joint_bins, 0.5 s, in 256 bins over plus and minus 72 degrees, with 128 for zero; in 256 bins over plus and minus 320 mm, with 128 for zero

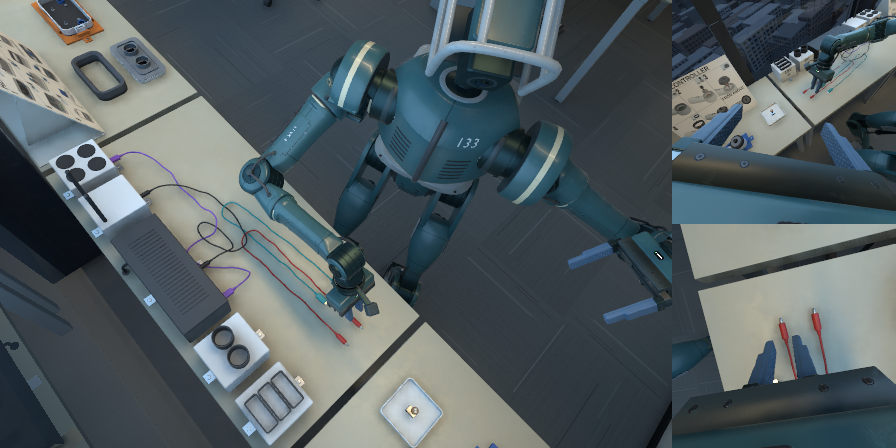R joints 56 20 -68 101 -120 85 -1, 432 15 59, 9 30 -95, 95 -31 0, 24. L joints -11 69 69 122 -59 95 -37, 306 359 403, 57 -60 -56, -82 -45 -36, 110. Torso joints 330. Base. Camera 760 -4 1038, -46 -11 -88, -45 88 12

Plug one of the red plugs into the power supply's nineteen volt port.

124 124 123 118 124 120 121 56 128 128 128 128 128 128 128 255 128 128 128 128
